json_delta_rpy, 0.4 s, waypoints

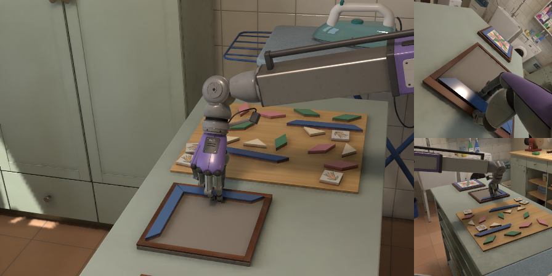R 743 165 29, 2 -12 -99, -10 99 -13, 30, tips 15 25 122, 24 70 123, 6 70 123, -9 31 76, -18 31 67. Base. Camera 285 1260 814, 35 -80 -48, -92 -38 -4

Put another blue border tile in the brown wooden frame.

{"arm": {"position": {"x": -1.1, "y": -2.6, "z": 2.0}, "grip": 0.31, "thumb": {"thumb_x": 0.1, "thumb_y": -0.2, "thumb_z": 0.0}, "index": {"index_x": 0.0, "index_y": 0.1, "index_z": 0.0}, "middle": {"middle_x": 0.9, "middle_y": 0.1, "middle_z": 0.0}, "ring": {"ring_x": 0.2, "ring_y": 0.3, "ring_z": 1.2}, "little": {"little_x": -0.1, "little_y": 1.4, "little_z": 2.9}}, "base": {"forward": 0.1, "left": 0.5, "turn_left": 0.0}}
